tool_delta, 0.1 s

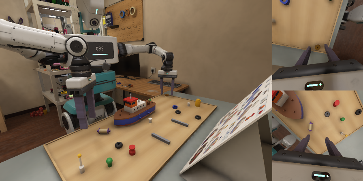R -185 242 446, 0 100 0, -5 0 -100, 70. L 217 308 939, 0 100 0, -91 0 41, 62. Base. Camera 1161, -1 29 96, 100 3 0

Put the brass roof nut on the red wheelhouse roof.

R500500500 L501500507500500500481 B500500500
